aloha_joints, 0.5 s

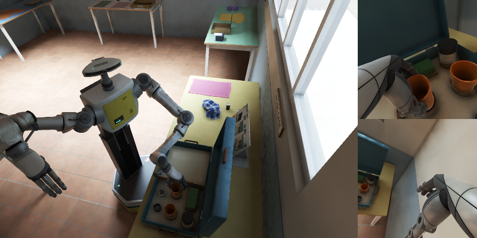R joints 50 126 -18 110 120 -75 21, 439 -513 652, 0 0 -100, 100 0 0, 104, tips 9 -10 133, 25 112 135, 7 113 135, -11 113 131. L joints 60 19 -84 97 22 -88 126, 623 -77 104, 11 -24 -97, -90 -44 1, 59, tips 12 -13 134, 25 -87 136, 6 -89 136, -11 -83 132. Torso joints 834. Base. Camera 1061 -474 1326, -48 51 -71, 76 64 -5
[1.052, 0.329, -1.463, 1.691, 0.375, -1.534, 2.208, 0.57, 0.012, -0.013, 0.134, 0.025, -0.087, 0.136, 0.006, -0.089, 0.136, -0.011, -0.083, 0.132, 0.866, 2.205, -0.312, 1.923, 2.087, -1.316, 0.368, 1.00, 0.009, -0.010, 0.133, 0.025, 0.112, 0.135, 0.007, 0.113, 0.135, -0.011, 0.113, 0.131, 0.834, 0.000, 0.000, 0.000]

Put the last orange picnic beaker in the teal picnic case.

[1.037, 0.321, -1.473, 1.667, 0.358, -1.515, 2.209, 0.43, 0.012, -0.025, 0.133, 0.024, -0.080, 0.135, 0.006, -0.085, 0.135, -0.011, -0.083, 0.132, 0.866, 2.205, -0.312, 1.923, 2.087, -1.316, 0.368, 1.00, 0.009, -0.010, 0.133, 0.025, 0.112, 0.135, 0.007, 0.113, 0.135, -0.011, 0.113, 0.131, 0.834, 0.000, 0.000, 0.000]
